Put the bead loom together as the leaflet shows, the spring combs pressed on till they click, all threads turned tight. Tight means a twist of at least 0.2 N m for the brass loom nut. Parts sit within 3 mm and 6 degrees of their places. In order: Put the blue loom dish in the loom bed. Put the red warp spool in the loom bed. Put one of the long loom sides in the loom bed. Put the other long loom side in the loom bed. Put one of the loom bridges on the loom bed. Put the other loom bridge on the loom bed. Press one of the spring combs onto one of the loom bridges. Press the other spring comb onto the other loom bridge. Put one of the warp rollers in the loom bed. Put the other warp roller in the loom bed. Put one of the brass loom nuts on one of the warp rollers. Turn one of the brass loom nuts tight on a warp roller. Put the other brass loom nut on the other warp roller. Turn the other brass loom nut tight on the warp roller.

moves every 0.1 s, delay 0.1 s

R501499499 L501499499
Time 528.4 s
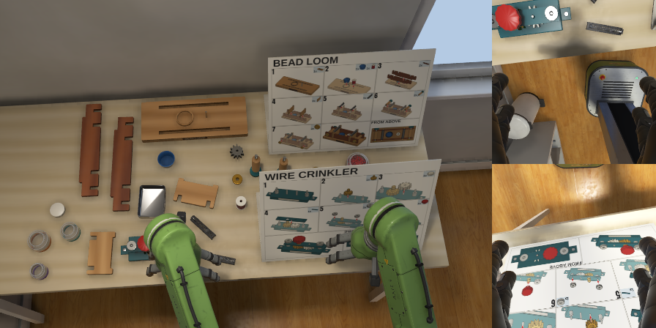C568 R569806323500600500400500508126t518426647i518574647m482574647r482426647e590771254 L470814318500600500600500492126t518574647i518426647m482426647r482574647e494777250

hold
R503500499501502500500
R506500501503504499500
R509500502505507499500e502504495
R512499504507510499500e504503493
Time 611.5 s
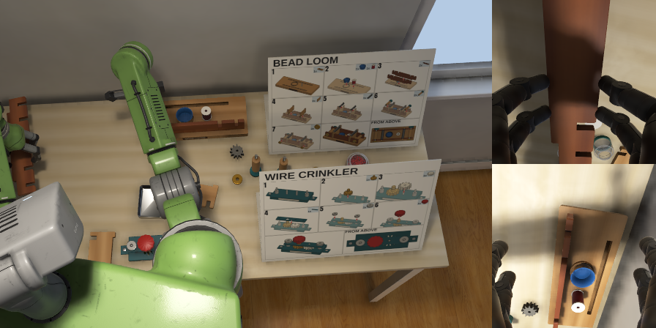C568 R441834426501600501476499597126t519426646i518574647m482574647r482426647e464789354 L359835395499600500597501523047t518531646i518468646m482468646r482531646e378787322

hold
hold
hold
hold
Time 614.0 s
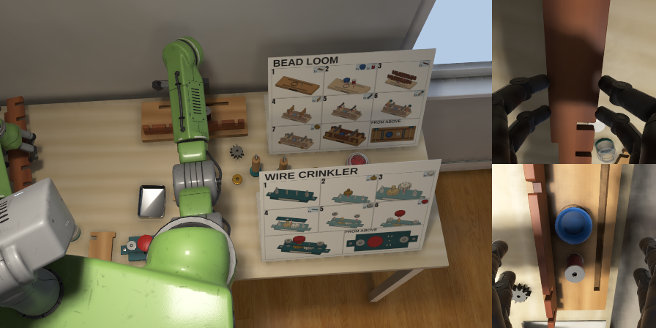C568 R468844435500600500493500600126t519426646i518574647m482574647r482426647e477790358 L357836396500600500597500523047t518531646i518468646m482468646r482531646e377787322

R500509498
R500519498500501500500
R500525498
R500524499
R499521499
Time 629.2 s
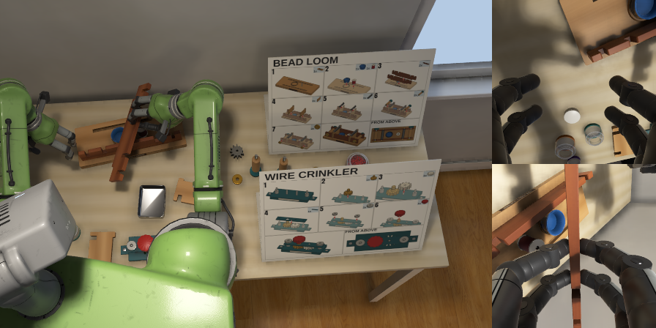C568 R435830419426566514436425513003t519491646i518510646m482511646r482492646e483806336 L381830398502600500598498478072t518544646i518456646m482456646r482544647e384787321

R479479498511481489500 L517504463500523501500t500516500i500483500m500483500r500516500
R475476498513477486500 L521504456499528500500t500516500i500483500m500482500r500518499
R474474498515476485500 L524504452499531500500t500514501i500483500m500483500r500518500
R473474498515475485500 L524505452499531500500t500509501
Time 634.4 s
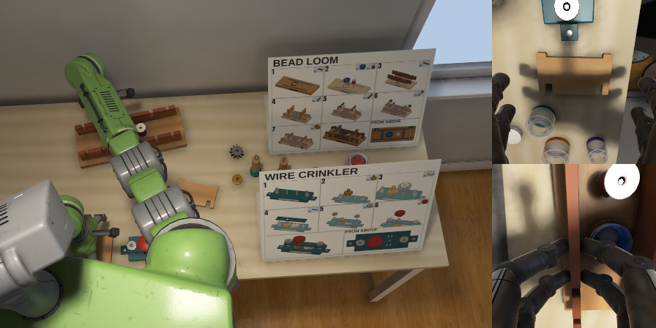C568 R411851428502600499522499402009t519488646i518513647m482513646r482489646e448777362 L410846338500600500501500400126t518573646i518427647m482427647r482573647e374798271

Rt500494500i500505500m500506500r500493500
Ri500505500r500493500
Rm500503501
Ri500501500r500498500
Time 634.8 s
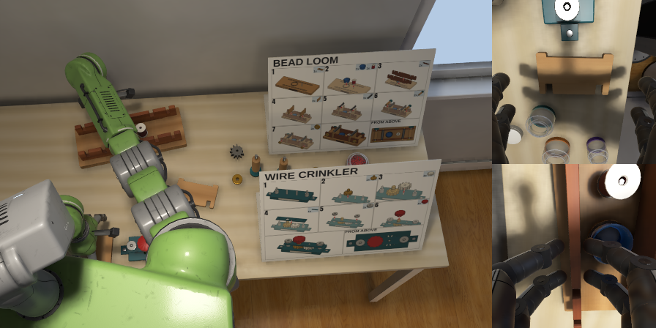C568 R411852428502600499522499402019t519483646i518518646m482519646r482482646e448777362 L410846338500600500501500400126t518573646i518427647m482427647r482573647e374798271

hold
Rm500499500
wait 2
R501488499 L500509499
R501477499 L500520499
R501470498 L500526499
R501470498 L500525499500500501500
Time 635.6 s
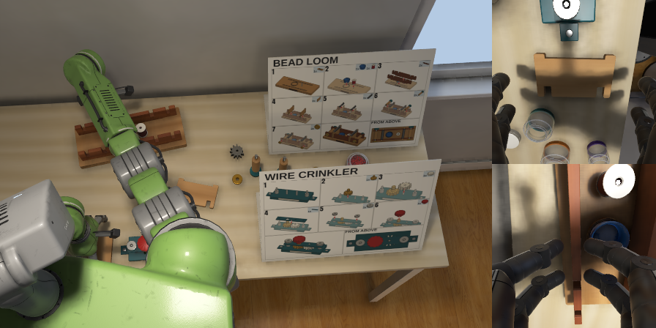C568 R411846428501600500522499402020t519483646i518518646m482518647r482482646e449778361 L409851338500600500501500400126t518573646i518427647m482427647r482573647e374800271

R501470499 L500524499
R501473499 L500522499
R501483499 L500517499
L501511499
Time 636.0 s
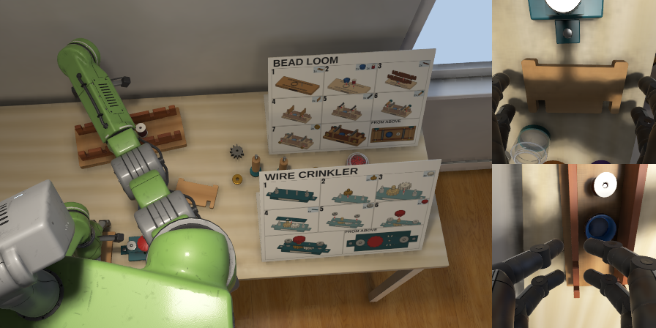C568 R411835428501600500522500402020t519483646i518518646m482518647r482482646e449777361 L409861338499600500501500400126t518573646i518427647m482427647r482573647e373803270

L501505499
hold
hold
Lt500497500i500503500m500503500r500498500
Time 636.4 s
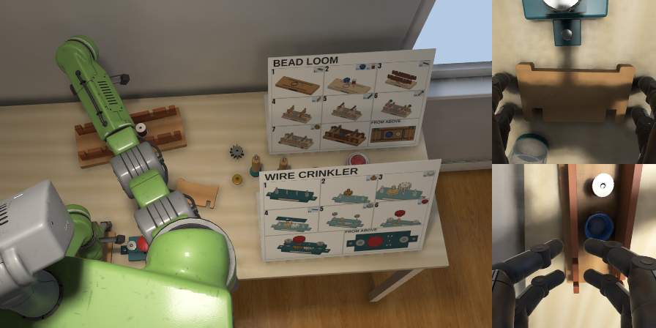C568 R411834428502600499522499402020t519483646i518518646m482518647r482482646e448777362 L409862338500600500501500400126t518571646i518428647m482429647r482572647e373803270

Lt500491500i500508500m500508500r500492500
Lt500488500i500512500m500512500r500488500
Lt500496502i500506502m500506502r500494502
Lt500489503i500517504m500517504r500483504
L500502498t500481503i500529503m500528503r500471503
Lt500479501i500531501m500530501r500469501
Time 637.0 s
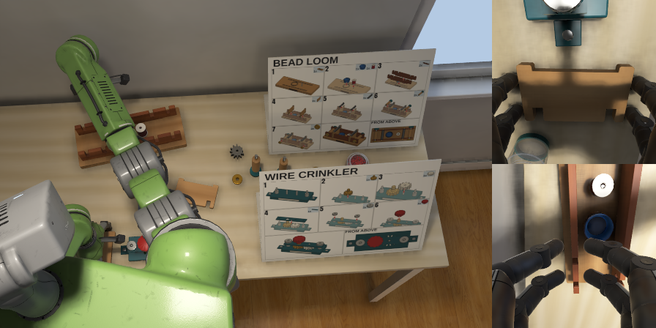C568 R411834428502600499522499403020t519483646i518518646m482518647r482482646e448777362 L409862339500600500501500400108t518562648i518438648m482438648r482563648e373803270

R501499499
Lm500528501r500471502
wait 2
R506497495496507502500t500496500i500503500m500503500r500497500
R512495490492514505500i500504500m500504500r500496500 L500501498
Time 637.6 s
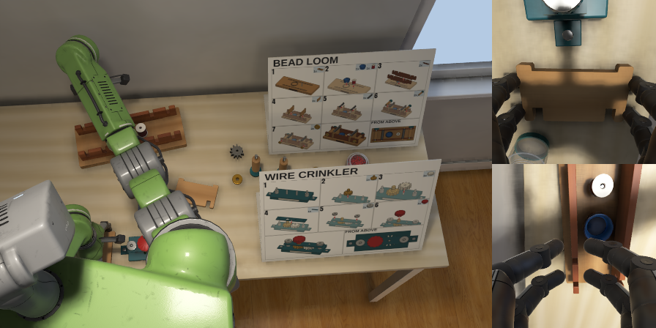C568 R411834428501600499522499402020t519482646i518518646m482518647r482482646e449777362 L409862338500600500501500400106t518561648i518439648m482439648r482562648e373803270

R518493486488521507500 L500491498
R522493483485525509500 L501479501500499499500
R524492481484527509500t500499500 L504469511501498496500
R524492480483527509500 L508467523501496492500
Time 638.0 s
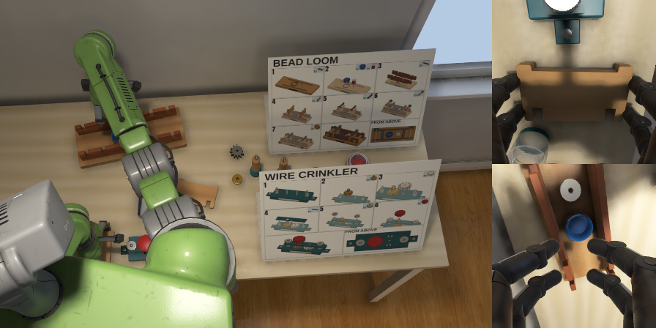C568 R418831422488598484492483402027t519479646i518522646m482522647r482478646e458780362 L409857339501600500502500400106t518561648i518439648m482439648r482562648e374801271

R523492480483526510500 L512472537502494487500
R524493481483526510500 L514478547503493483500e522508531
R524493481483527509500 L515482552503492482500
R523493481483527509500 L515482553503492482500
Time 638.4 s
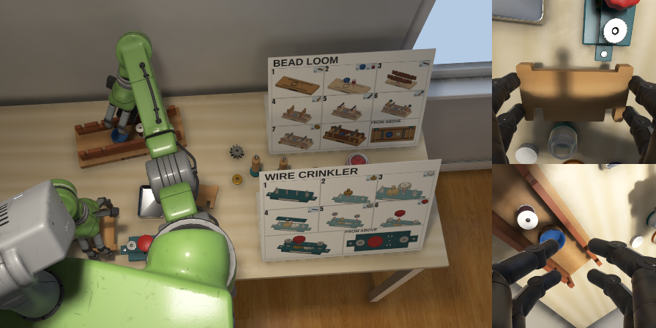C568 R427828414467590472462459417028t519478646i518522646m482522647r482478646e469782357 L415846355521598504510502401106t518561648i518439648m482439648r482562648e383803282

R523493480483527510500 L514483552504492481500
R523493479483526510500 L515482551504492481500
R522493479483526510500 L515482551504492481500
R521493479483526509500 L515483550504492482500
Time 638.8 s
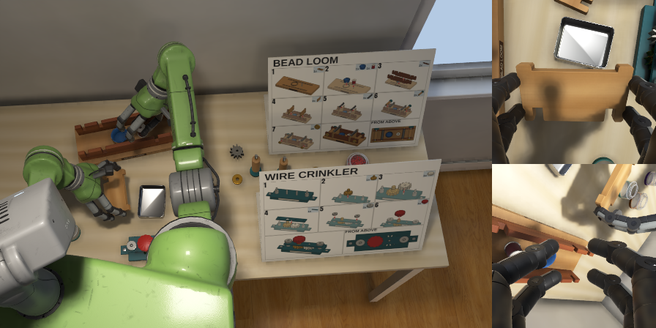C568 R435825406444577470442438447028t519478646i518522646m482522647r482478646e480786347 L422839377545589511522501402106t518561648i518439648m482439648r482562648e386804298

R519494482485523508500 L513486543504492484500
R515495485488518507500 L510489534503493487500
R509497491492510505500 L506493519
hold
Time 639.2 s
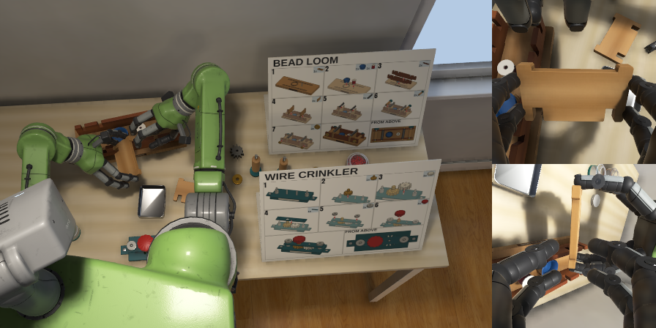C568 R442822400428565476438424478028t519478646i518522646m482522647r482478646e485788338 L427833394560577519531499405106t518561648i518439648m482439648r482562648e386803308

L501500499501500499500
R499499499500500500500
hold
hold
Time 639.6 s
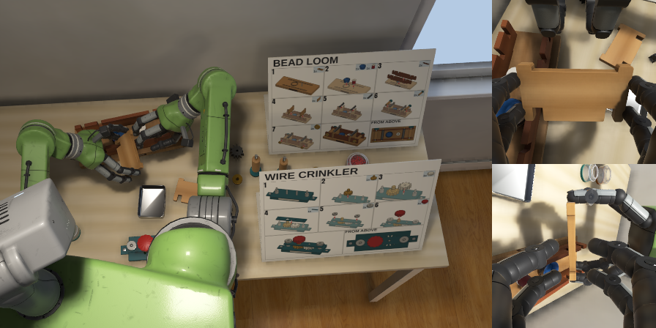C568 R442822400427564476439423480028t519478646i518522646m482522647r482478646e485788338 L427833395561577519531499405106t518561648i518439648m482439648r482562648e386803308

hold
L500499499
hold
L499499499
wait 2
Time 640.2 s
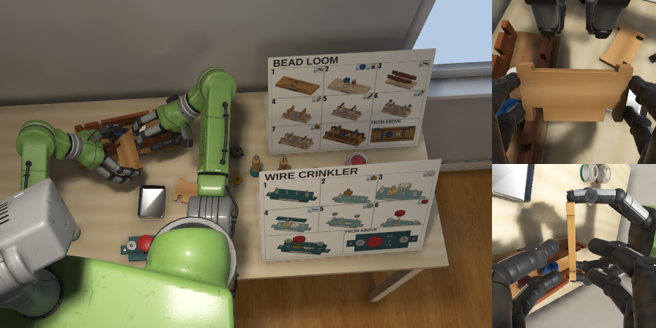C568 R442822400427564476439423480028t519478646i518522646m482522647r482478646e485788338 L427833395561577519531499405106t518561648i518439648m482439648r482562648e386803308

hold
R495505497
R491509495500499500500
R489512494
R488511495499499499500
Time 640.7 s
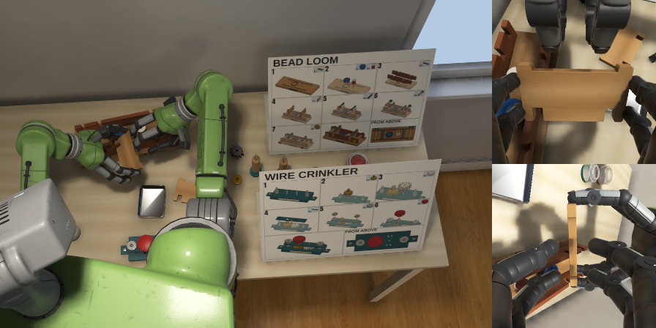C568 R439825399427564475439423480028t519478646i518522646m482522647r482478646e484790337 L427833395561577519531499405106t518561648i518439648m482439648r482562648e386803308

R488511495
R488510495500500500500
R490509495
R492507495
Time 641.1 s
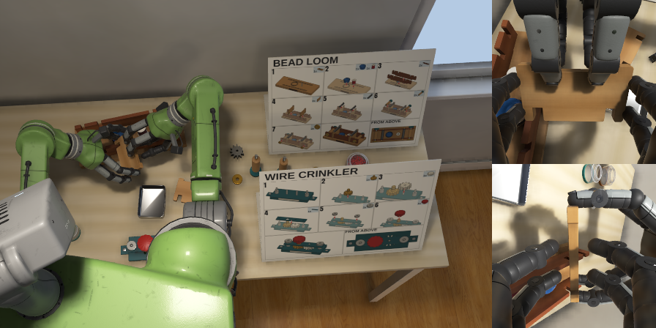C568 R434830397428564474439423480028t519478646i518522646m482522647r482478646e483792336 L427833395561577519531499405106t518561648i518439648m482439648r482562648e386803308

R495503497
R498501498
hold
Rt500502500i500498500m500497500r500502500
Rt500504500i500495500m500495500r500504500
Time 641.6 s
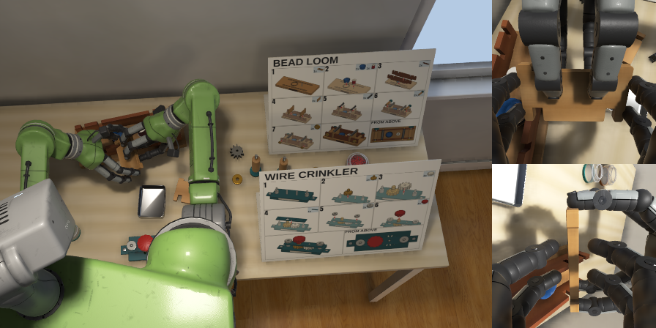C568 R433831397428564474439423480027t519478646i518522646m482521647r482478646e482793335 L427833395561577519531499405106t518561648i518439648m482439648r482562648e386803308

Rt500504500m500495500
Rt500504500i500495500m500495500r500504500
Rt500504500i500495500m500495500r500504500
Rt500504500i500495500m500495500r500504500
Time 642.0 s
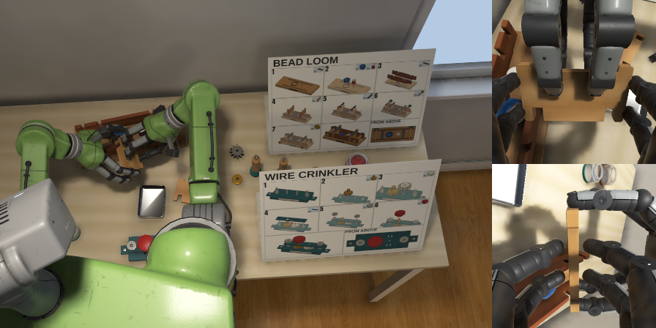C568 R433831397428564475439423480016t519484646i518516646m482515647r482483646e482793335 L427833395561577519531499405106t518561648i518439648m482439648r482562648e386803308

Rt500504500i500495500m500495500r500504500
Rt500504500i500495500m500495500r500504500
Rt500504500i500495500m500495500r500504500
Rt500499501i500500499m500499500r500504501
Rt500506498i500490496m500490496r500508497
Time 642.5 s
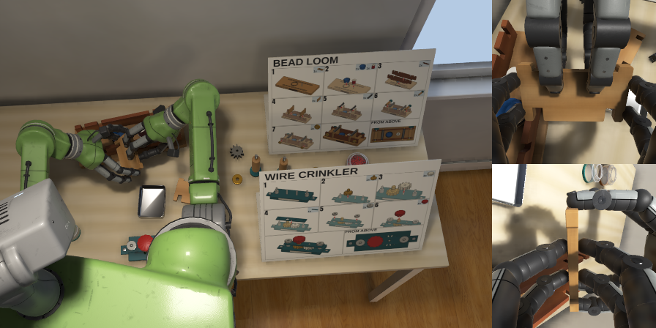C568 R433831397428564475439423480006t519489647i518510646m482510647r482489647e482793335 L427833395561577519531499405106t518561648i518439648m482439648r482562648e386803308

Rt500519490i500472484m500471483r500526485
Rt500530481i500459471m500458469r500540471
Rt500532479i500456466m500455464r500543467
hold
Rm500456465
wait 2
Lt500490501i500514502m500514502r500486502
Lt500501500i500500501m500500501r500500501
Li500499500m500499500r500501500
Lt500501500i500499500m500499500r500501500
Lt500501500i500499500m500499500r500501500
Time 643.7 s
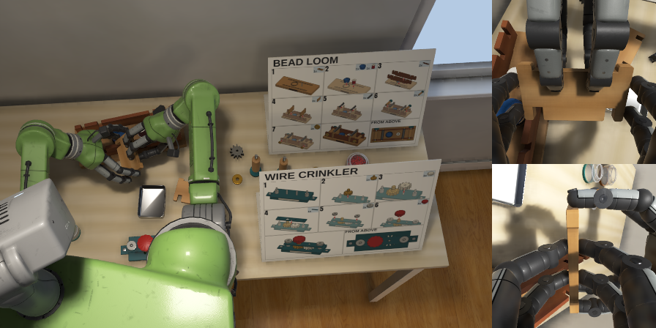C568 R433831397428564474439423480003t519490646i518509646m482509646r482490645e482793335 L427833395561577519531499405111t518564647i518437648m482437648r482564648e386803308

Lt500502500i500498500m500498500r500502500
Lt500509500i500492500m500492500r500507500
Li500493499m500492499r500507499
Lt500504499m500496499r500504499
Lm500499499
